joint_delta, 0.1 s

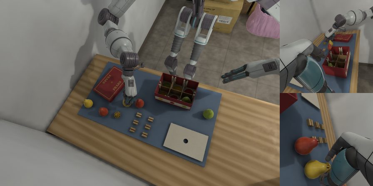R joints 60 38 -59 112 20 -65 5, 713 -82 87, 40 -30 -87, 64 76 4, 25, tips 21 27 153, 22 89 155, 9 55 93. L joints -7 50 44 129 104 -86 -21, 385 401 274, -9 -33 -94, -72 67 -17, 119, tips 21 14 152, 30 -130 154, 6 -130 154. Torso joints 510. Base. Camera 929 300 965, -30 -34 -89, -55 83 -13

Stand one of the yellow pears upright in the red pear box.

R496500500494496510499501t500500500i500500500m500500500 Lt500500500i500500500m500500500 B500500500
